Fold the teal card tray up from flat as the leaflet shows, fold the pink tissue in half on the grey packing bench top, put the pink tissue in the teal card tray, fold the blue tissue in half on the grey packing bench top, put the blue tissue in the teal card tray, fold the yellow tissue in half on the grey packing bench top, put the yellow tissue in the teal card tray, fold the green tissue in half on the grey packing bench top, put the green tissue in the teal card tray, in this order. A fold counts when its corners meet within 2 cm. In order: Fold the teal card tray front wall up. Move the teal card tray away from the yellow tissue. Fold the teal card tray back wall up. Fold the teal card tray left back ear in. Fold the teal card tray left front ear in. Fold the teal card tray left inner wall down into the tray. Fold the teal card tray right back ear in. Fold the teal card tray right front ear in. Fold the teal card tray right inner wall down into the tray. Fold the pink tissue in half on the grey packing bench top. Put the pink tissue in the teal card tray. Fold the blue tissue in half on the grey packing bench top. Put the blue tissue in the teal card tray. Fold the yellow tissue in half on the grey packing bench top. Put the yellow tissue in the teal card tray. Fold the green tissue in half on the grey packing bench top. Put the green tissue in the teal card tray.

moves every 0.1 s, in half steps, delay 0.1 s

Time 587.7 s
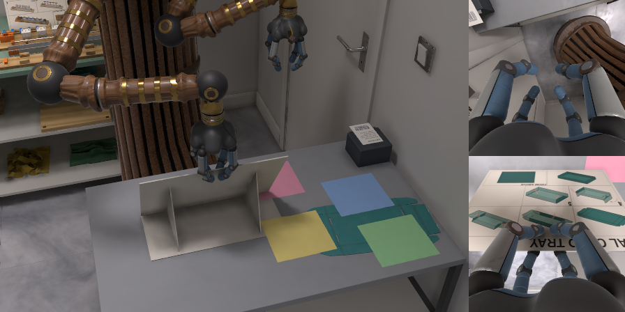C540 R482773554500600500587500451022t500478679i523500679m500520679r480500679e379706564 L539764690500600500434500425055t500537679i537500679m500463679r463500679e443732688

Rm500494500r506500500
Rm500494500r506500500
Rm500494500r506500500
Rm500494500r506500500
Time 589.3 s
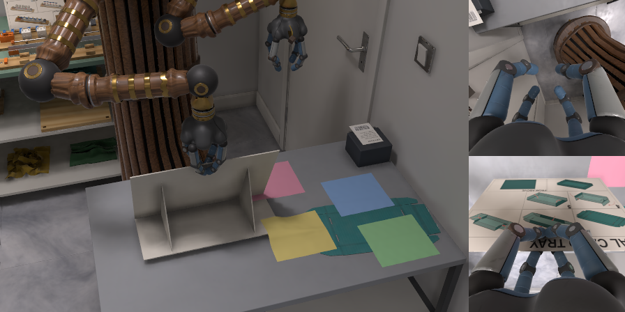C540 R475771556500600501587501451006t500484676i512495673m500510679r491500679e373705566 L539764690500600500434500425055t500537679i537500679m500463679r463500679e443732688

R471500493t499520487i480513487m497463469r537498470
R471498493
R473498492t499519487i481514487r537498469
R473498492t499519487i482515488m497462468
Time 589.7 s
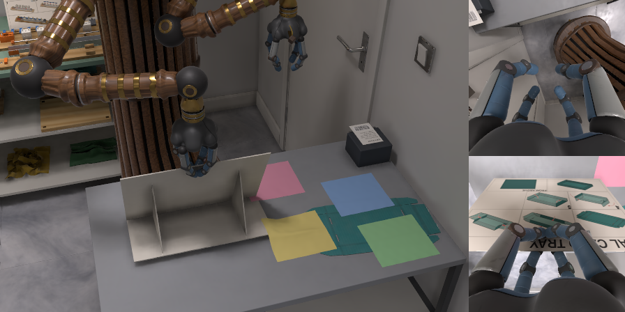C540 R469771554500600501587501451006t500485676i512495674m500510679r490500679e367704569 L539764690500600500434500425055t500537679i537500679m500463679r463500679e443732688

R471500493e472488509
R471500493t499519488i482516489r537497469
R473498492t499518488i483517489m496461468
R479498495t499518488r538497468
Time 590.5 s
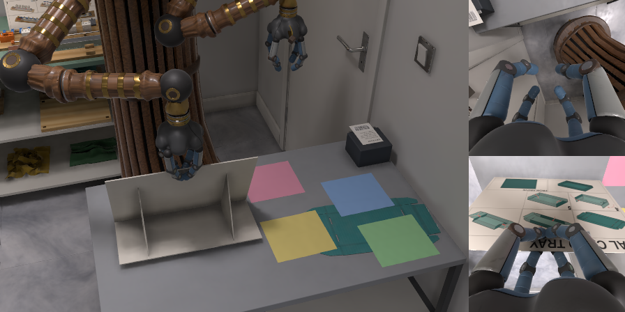C540 R460771551500600501587501451006t500485676i512496674m499510679r490501679e359701572 L539764690500600500434500425055t500537679i537500679m500463679r463500679e443732688

Rt498517488i486520490
R498498501t498517489i486521491m496460466r539496467
R497498495t498517489
R494498487t498517489
R490498475t498517489i487520491
R488498465t498517489
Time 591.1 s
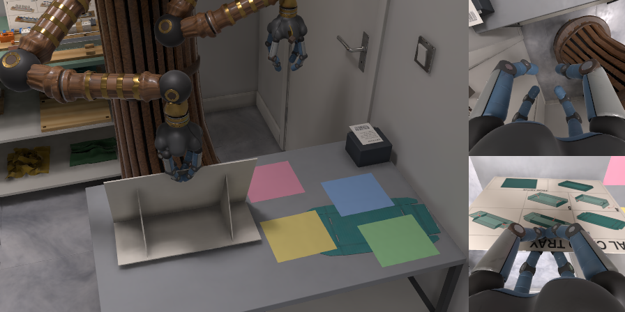C540 R459771549499600501587501451006t500485676i512496674m499510679r490500679e359701572 L539764690500600500434500425055t500537679i537500679m500463679r463500679e443732688

R487498460t498517489
R486498461t498516489m495460465
R486498461t498516489r539496466
R486498461t497516489i488520492
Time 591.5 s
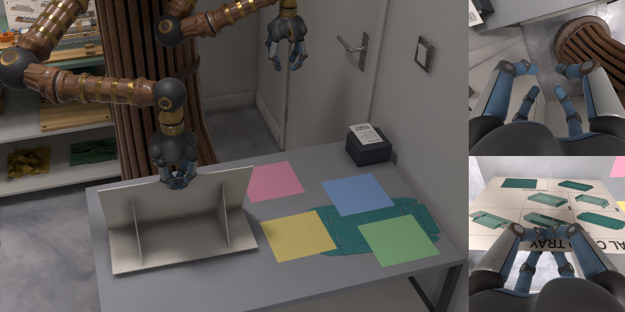C540 R457771542499600502587501451006t500485676i512496674m499510679r490500679e358699572 L539764690500600500434500425055t500537679i537500679m500463679r463500679e443732688

R486496461t497516489
R486496461t497516489e495486496
R486498461t497516490e497486495
R486498461t497516490i489520493r540496466e498490497
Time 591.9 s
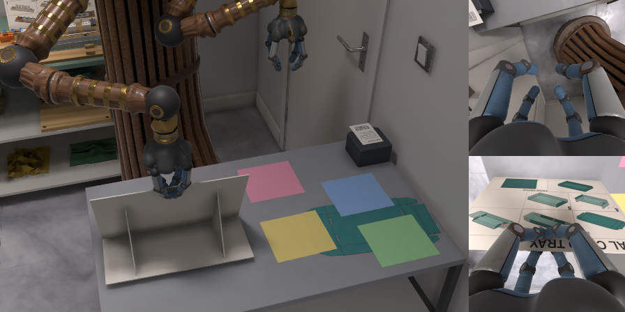C540 R454771533499600502587501451006t500485676i512495674m499510679r490500679e358697570 L539764690500600500434500425055t500537679i537500679m500463679r463500679e443732688

R486498461t497516490e498492497
R487498460t497516490
R487498460t497516490m495459464
R487496463t497516490r540496465
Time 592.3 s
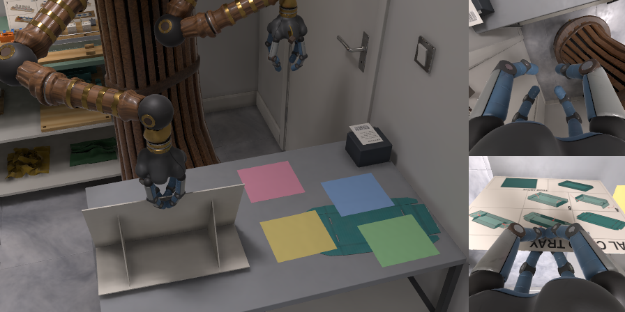C540 R450771522499600502587502451006t500485676i512495674m499510679r490500679e358695569 L539764690500600500434500425055t500537679i537500679m500463679r463500679e443732688

R488496472t497516490i490520493
R494500480t497516490
R501508477t497514492i493518496m494462468r537496469
R505514472t496516490i491519494m495459464r540496465
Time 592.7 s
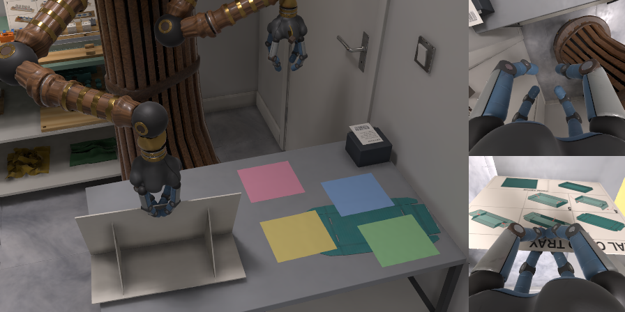C540 R448771515499600502587502451006t500485676i512496674m499510679r490500679e359694568 L539764690500600500434500425055t500537679i537500679m500463679r463500679e443732688

R505510482t496516490
Rt496516490m496454457r541496464
Rt496516490
R499500503t496515490
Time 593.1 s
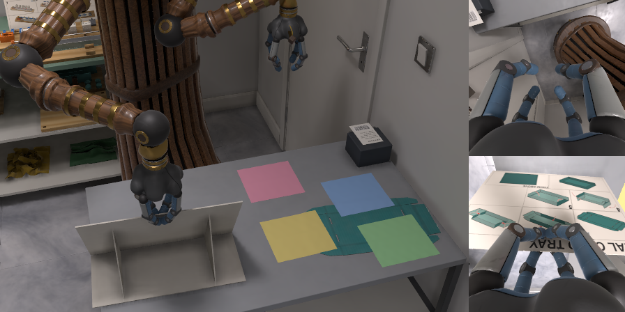C540 R449773511498600503587503450006t500485676i512496674m498510679r489500679e363694566 L540764690500600500434500425055t500537679i537500679m500463679r463500679e443732688

Rt497512493i493510497m498463470r533497475
Rt499504498i498504499m499486492r512499493
Rt500499500i501500500m500501500r499500500
hold
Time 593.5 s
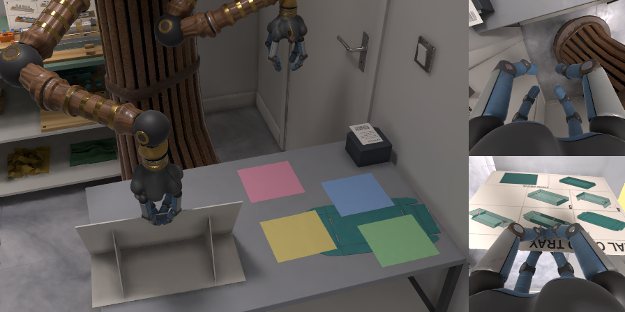C540 R449773511499600503587503450007t500484676i512496674m498511679r489500679e363694566 L539764690500600500434500425055t500537679i537500679m500463679r463500679e443732688

Rt500498500i502500500m500501499r499500499
Rt500497500i503500500m501501499r499500499
Rt500493501i507501501m501506499r495500499
R501496504t500485502i516502504m502519499r484500500
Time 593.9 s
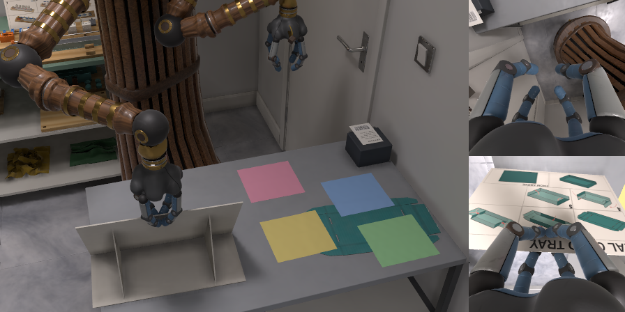C540 R449774511499600501587501451012t500482676i514496674m497514679r485500680e362694566 L539764690500600500434500425055t500537679i537500679m500463679r463500679e443732688

Rt500486502i517503504m503523498r483500499
Rt500492502m502516500r487500500
Rt500499501i505502502m501505501
Rm500499501
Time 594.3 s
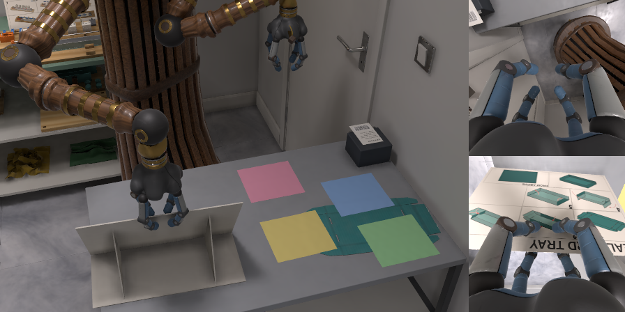C540 R449773511500600500587500451044t500468678i529499677m500532677r472500678e361694567 L539764690500600500434500425055t500537679i537500679m500463679r463500679e443732688

R501494502m500497501
R503476491
R505456479t500497500i503500500m500501500r498500500e511472480
R510436469m500502500e515458473
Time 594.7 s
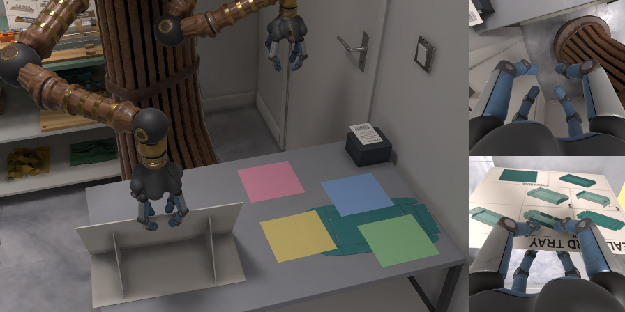C540 R449771510500600500587500451045t500468679i532500679m500533679r468500679e362693566 L539764690500600500434500425055t500537679i537500679m500463679r463500679e443732688

R512426465
R507434478
R501450494
R501472504
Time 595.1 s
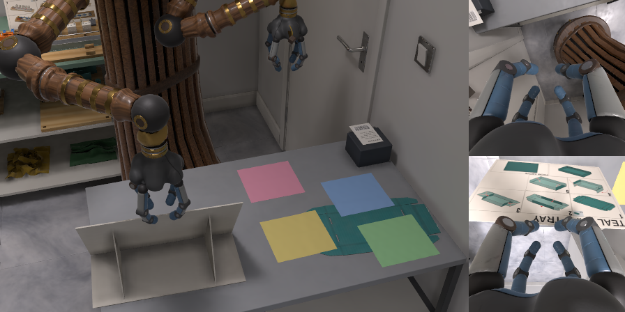C540 R451758503500600500587500451050t500465679i535500679m500534679r466500679e364685561 L540764690500600500434500425055t500537679i537500679m500463679r463500679e443732688

R498488504
R499496503
hold
hold
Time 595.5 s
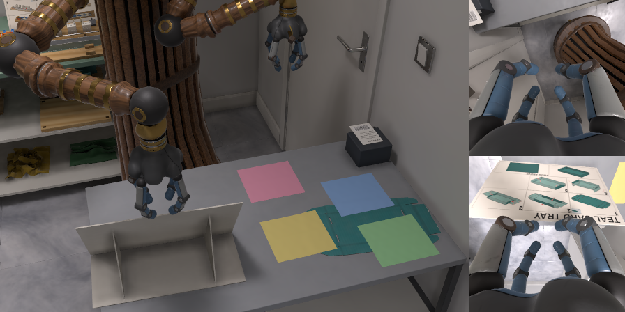C540 R451754503500600500587500451050t500465679i535500679m500534679r466500679e364684561 L539764690500600500434500425055t500537679i537500679m500463679r463500679e443732688

hold
R501498504
hold
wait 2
R536488541493494497500t500498500i502500500m500503500r497500500
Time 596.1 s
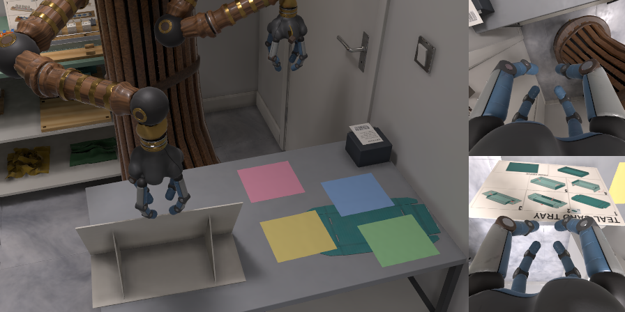C540 R451754503500600500587500451050t500465679i535500679m500534679r466500679e364684561 L539764690500600500434500425055t500537679i537500679m500463679r463500679e443732688

R570478578487486492500e501506502
R588480593484484491500i502500500
R589488591485484493500
R593500586487484492500e535524491
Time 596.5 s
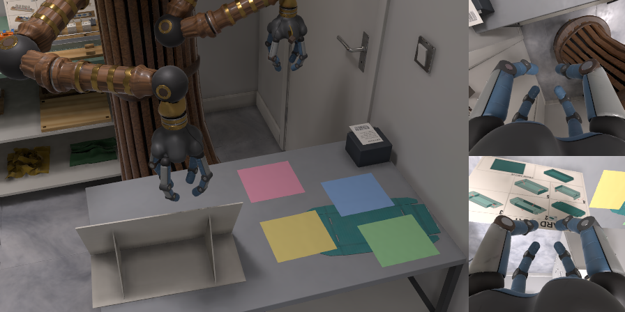C540 R466751518505599491591492460054t500463679i537500679m500537679r463500679e365685561 L539764690500600500434500425055t500537679i537500679m500463679r463500679e443732688

R596510580489484491500e543522488
R598516576486484490500
R599522573486484490500
R599530570487484492500
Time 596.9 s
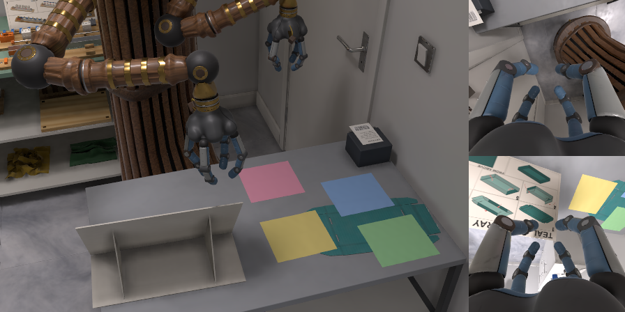C540 R485753532511598483594484471055t500463679i537500679m500537679r463500679e374690558 L539764690500600500434500425055t500537679i537500679m500463679r463500679e443732688

R599534566486484490500e569532491
R598540561486484490500e570530493
R598542559486484490500e575534497
R598548554486484490500e577538503
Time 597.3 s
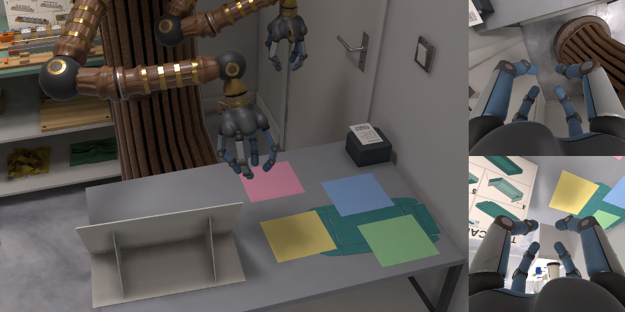C540 R510762547521594474596475486055t500463679i537500679m500537679r463500679e390697556 L539764690500600500434500425055t500537679i537500679m500463679r463500679e443732688

R598552551486484490500e578538507
R598556547486484490500e578536512
R590552543486484490500e572534513
R555532528490490492500
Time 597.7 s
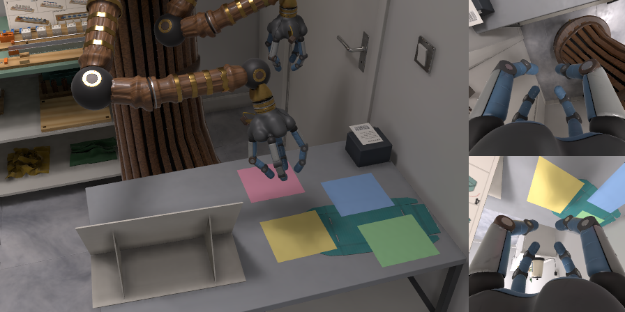C540 R532774557530590468595469500055t500463679i537500679m500537679r463500679e408705557 L539764690500600500434500425055t500537679i537500679m500463679r463500679e443731688

hold
R498498501
hold
hold
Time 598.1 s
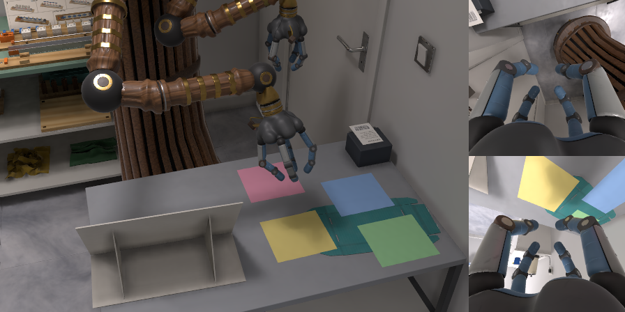C540 R537777559533588466594466504055t500463679i537500679m500537679r463500679e413708558 L539764690500600500434500425055t500537679i537500679m500463679r463500679e443732688

hold
R501498502
R500498500
R500498500
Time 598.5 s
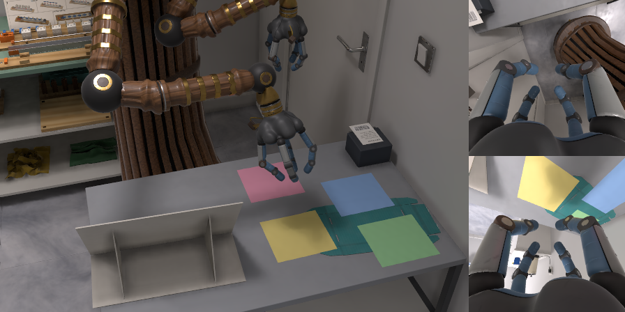C540 R537777559533588466594466504055t500463679i537500679m500537679r463500679e413708558 L540764690500600500434500425055t500537679i537500679m500463679r463500679e443732688

hold
hold
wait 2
L501500502500502500500
L504500499499504498500
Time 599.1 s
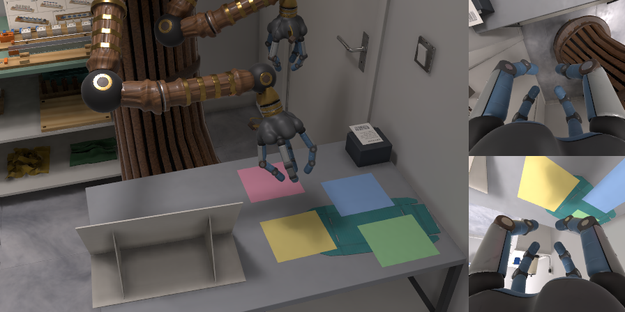C540 R537777559533588466594466504055t500463679i537500679m500537679r463500679e413708558 L539764690500600500434500425055t500537679i537500679m500463679r463500679e443732688

L509502499499508496500
L513502498499512496500
L517502496499516496500
L520502494500518493500
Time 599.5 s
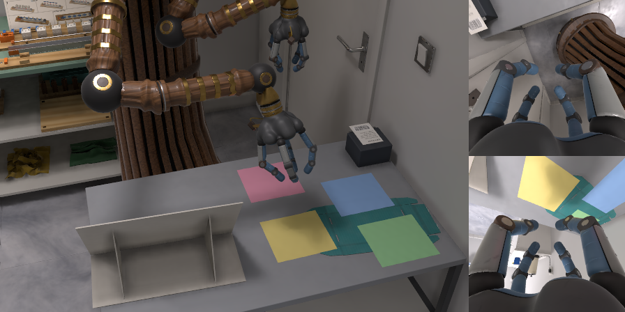C540 R537777559533588466594466504055t500463679i537500679m500537679r463500679e413708558 L542765689503600500429502430055t500537679i537500679m500463679r463500679e444733689

L524504493500522490500
L525504490500526490500e512516518
L528504488500528490500
L533504485499530488500
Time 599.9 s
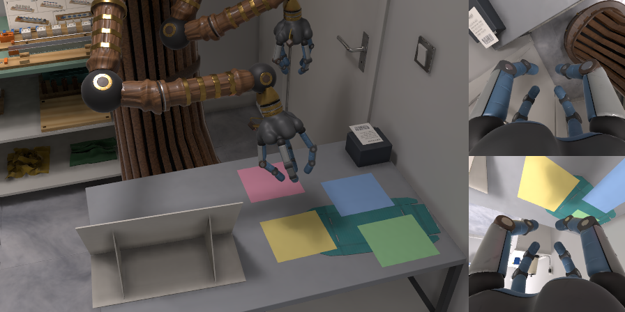C540 R537777559533588466594466504055t500463679i537500679m500537679r463500679e413708558 L547766686509600500417507444055t500537679i537500679m500463679r463500679e446737693

L535504481501534487500
L535502481503538486500
L536502478501540484500e523526530
L538502474501542484500e525524529
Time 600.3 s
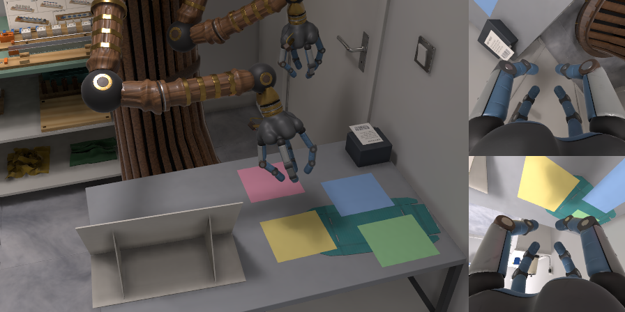C540 R537777559533588466594466504055t500463679i537500679m500537679r463500679e413708558 L556766681519598498407517468055t500537679i537500679m500463679r463500679e451743700

L538502471504544485500e533528533
L539502468505546482500e536530538
L539502466505550482500e537530540
L537500462506552481500e543528541
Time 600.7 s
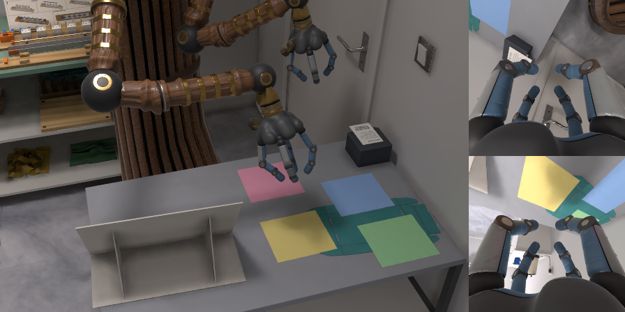C540 R537777559533588466594466504055t500463679i537500679m500537679r463500679e413708558 L563767675527596495404527497055t500537679i537500679m500463679r463500679e457749707

L535500459508552483500e546528542
L533500456509554482500e550526541
L533500456510556479500e553524541
L532500454510558479500e554524543
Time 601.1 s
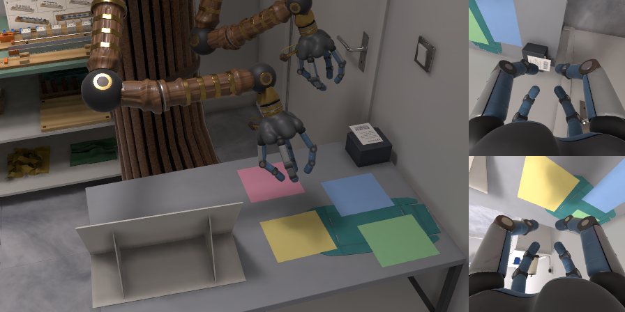C540 R537777559533588466594466504055t500463679i537500679m500537679r463500679e413708558 L573767664538592488418539542055t500537679i537500679m500463679r463500679e468755716

L528500452511558480500e559520540
L525500451512558479500e562516540
L522500451512558479500e563516539
L519502450512558479500e565512538
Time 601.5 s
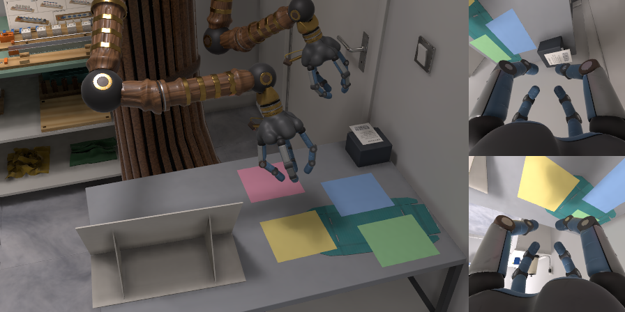C540 R537777559533588466594466504055t500463679i537500679m500537679r463500679e413708558 L579767652544587479451543576055t500537679i537500679m500463679r463500679e480760726

L517504450514558478500e567510537
L513502452516556477500e569506533
L512504453517556479500e570504532
L509504453515556480500e572500531
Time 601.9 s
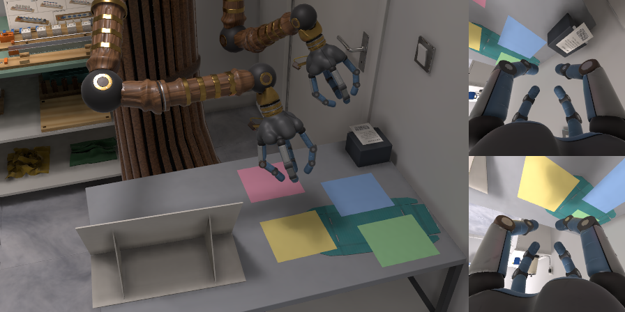C540 R537777559533588466594466504055t500463679i537500679m500537679r463500679e413708558 L582768640547583470494536593055t500537679i537500679m500463679r463500679e495762734

L508508456517556479500e572498531
L505506448517564476500e582494531
L508506458516556477500e580490528
L505508465517550479500e571488522
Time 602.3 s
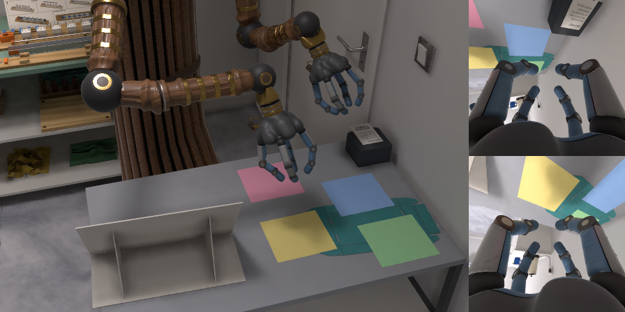C540 R537777559533588466594466504055t500463679i537500679m500537679r463500679e413708558 L584770630546580462538521590055t500537679i537500679m500463679r463500679e510762740

L503508466517550479500
L503508469515548480500
L502508472515546483500
L502508474515544483500e566480511
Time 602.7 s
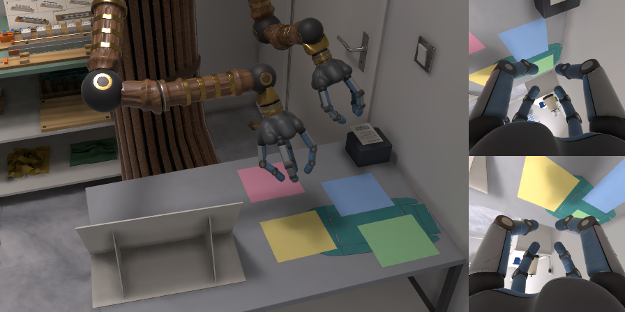C540 R537777559533588466594466504055t500463679i537500679m500537679r463500679e413708558 L585772621544578456570501571055t500537679i537500679m500463679r463500679e525759744

L504508478515542483500e559480508
L505508479513538484500
L505506482513536484500
L503506483513534484500
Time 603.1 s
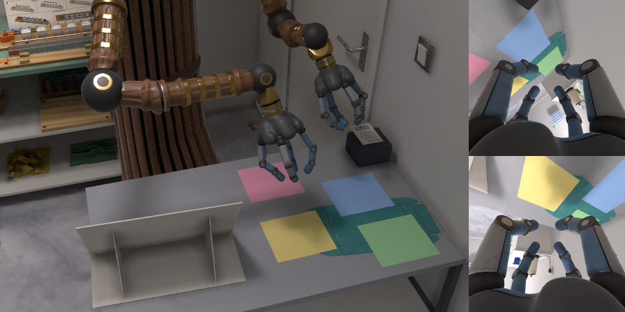C540 R537777559533588466594466504055t500463679i537500679m500537679r463500679e413708558 L585774615540578452587483546055t500537679i537500679m500463679r463500679e539754746

L504506485511532485500
L505506487510530486500e542478501
L505504489509528489500e536480500
L503502491509526489500
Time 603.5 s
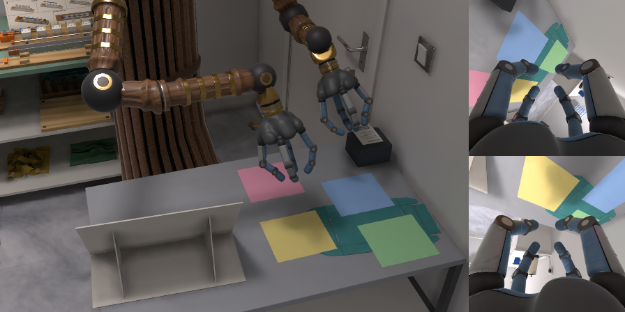C540 R537777559533588466594466504055t500463679i537500679m500537679r463500679e413708558 L586776611538578451593470522055t500537679i537500679m500463679r463500679e549749746

L503502491508522490500
L504502492506520491500
L504502495506518491500
L504500495506516491500
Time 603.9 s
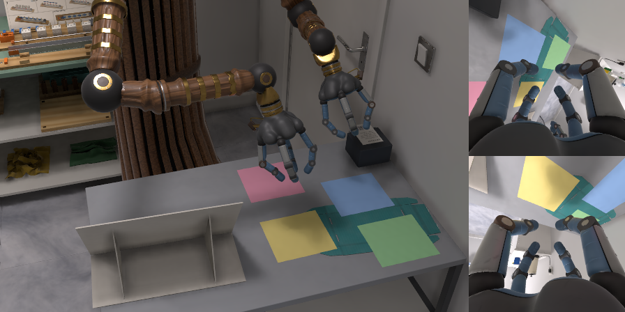C540 R537777559533588466594466504055t500463679i537500679m500537679r463500679e413708558 L587776609536579449592461505055t500537679i537500679m500463679r463500679e557745746

L502500496505512494500
L502500499504510495500
L502500499502508496500
hold
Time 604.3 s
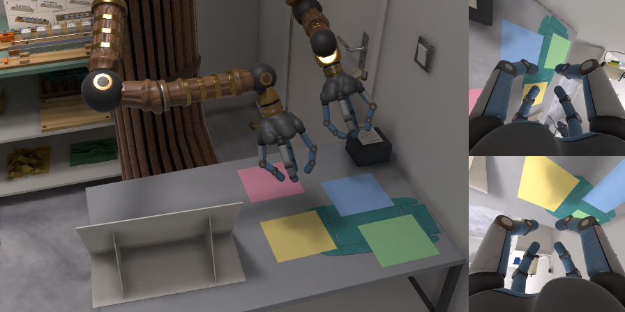C540 R537777559533588466594466504055t500463679i537500679m500537679r463500679e413708558 L588777608535579449590457495055t500537679i537500679m500463679r463500679e561742746

L498498501500502500500
hold
L499498503
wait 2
R499500503 L499500503
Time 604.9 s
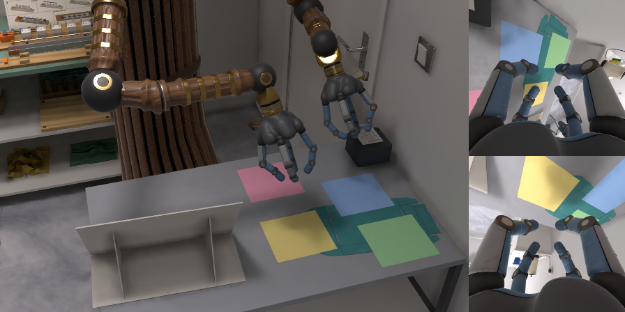C540 R537777559533588466594466504055t500463679i537500679m500537679r463500679e413708558 L588777607534579449590456493055t500537679i537500679m500463679r463500679e562741746

R499506503e506506498 L499506503e497510495
R499518503e506518498 L499518503e498522494
R498530501e504532499 L498530501e501532494
R498540501e506542501 L498540501e502538496
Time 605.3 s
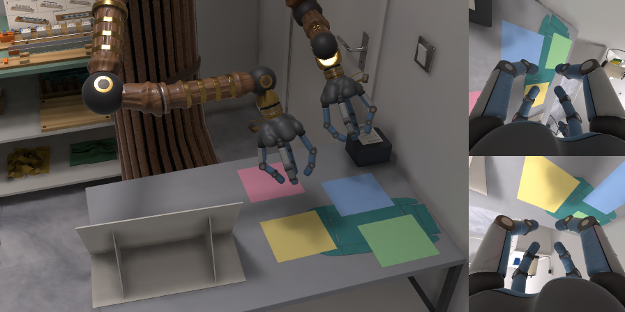C540 R537780559533588466594466504055t500463679i537500679m500537679r463500679e413710558 L588780607534579449590457493055t500537679i537500679m500463679r463500679e562743746

R499550503e505548504 L499550503e499542498
R499548503e505546504 L499548503e499542498
R499540503e506542501 L499540503e501540497
R497536502e504540499 L499538503e502538496
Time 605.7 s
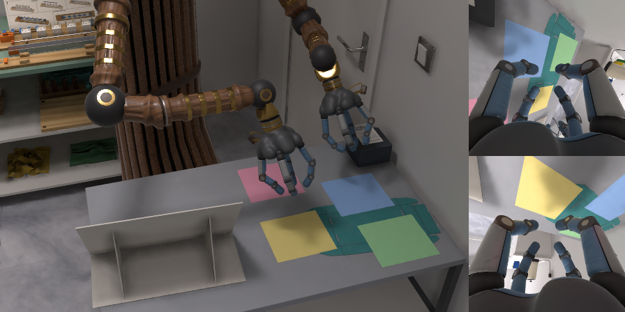C540 R537790559533588466594466504055t500463679i537500679m500537679r463500679e413720559 L588789607534579449590456493055t500537679i537500679m500463679r463500679e561753746

R499538503e504540499 L499540503e502538496
R499540503e506540501 L499540503e502538496
R499538503e504540499 L499536503e502538496
R498536501e504540499 L499536503e504538495
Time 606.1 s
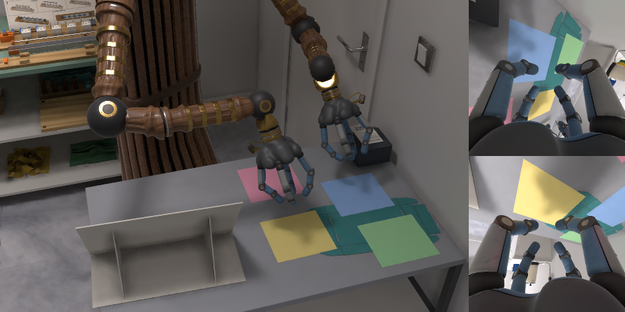C540 R537800559533588466594466504055t500463679i537500679m500537679r463500679e413728559 L588799607534579449590456493055t500537679i537500679m500463679r463500679e561761746

R498536501e504540499 L498538501e504538495
R498540501e506542501 L498540501e502540496
R499540503e506542501 L499540503e502540496
R499538503e504540499 L499538503e502540496
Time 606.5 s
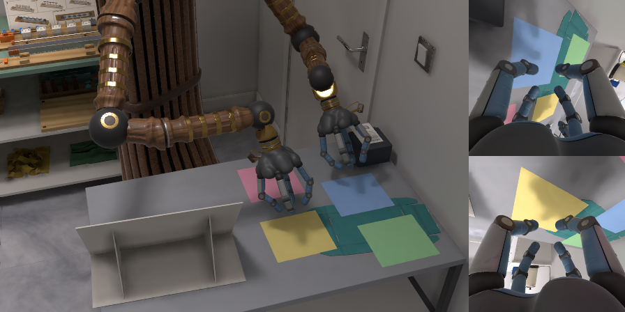C540 R537807559533588466594466504055t500463679i537500679m500537679r463500679e413737559 L588807607534579449590456493055t500537679i537500679m500463679r463500679e561770746

R499538503e504540499 L499538503e502540496
R498538501e504540499 L498538501e502540496
R498530501e506538498 L498530501e505538494
R499518503e505528497 L499518503e507528495
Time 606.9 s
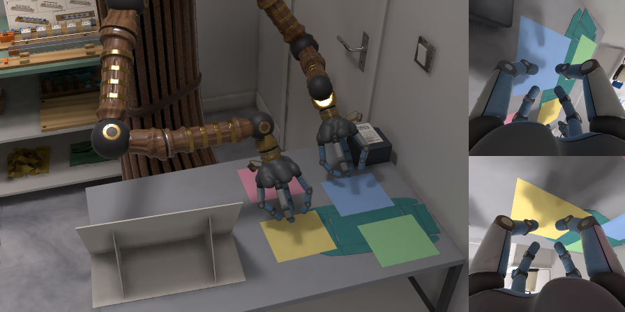C540 R537817559533588466594466504055t500463679i537500679m500537679r463500679e413746558 L588817607534579449590456493055t500537679i537500679m500463679r463500679e561779746

R499506503e506512498 L499508503
Re506502501
hold
hold
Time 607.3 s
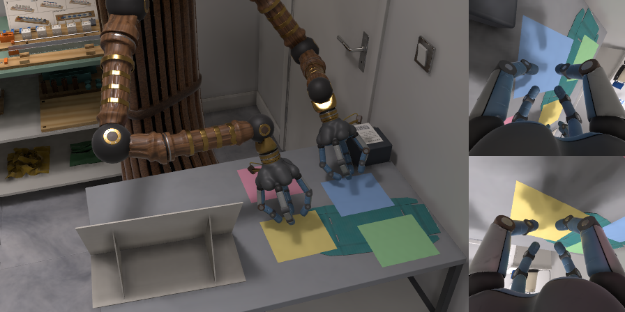C540 R537819559533588466594466504055t500463679i537500679m500537679r463500679e413750558 L588818607534579449590456493055t500537679i537500679m500463679r463500679e562783746

hold
R502516499 L503514498
R505530497 L507528493
R507536495501500502500 L509534492
